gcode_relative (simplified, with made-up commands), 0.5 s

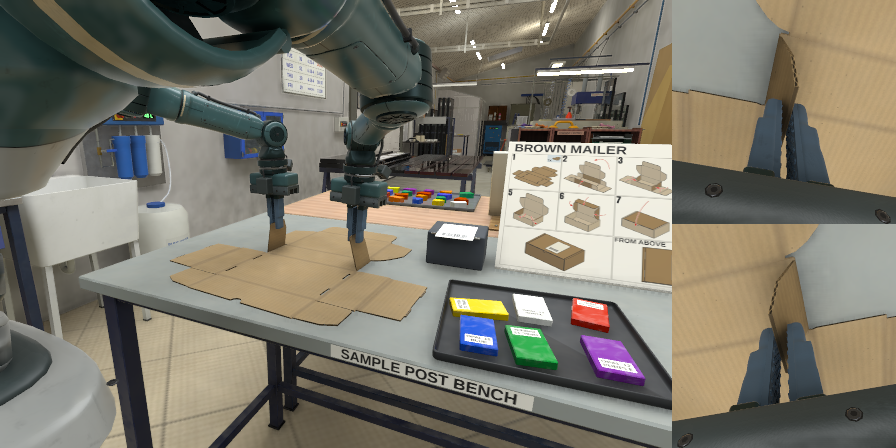R 606 -78 930, 0 5 -100, -5 -100 -5, 8. L 615 134 931, 0 -3 -100, -5 -100 3, 6. Base. Camera -108 -389 1157, 87 43 -25, 45 -89 0

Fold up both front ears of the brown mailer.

T1 G91 G1 X-0.9 Y-11.5 Z3.2 A-1.5 B0.0 C0.0 S8.0
T2 G91 G1 X0.4 Y10.9 Z3.8 A1.4 B-0.1 C0.0 S8.2
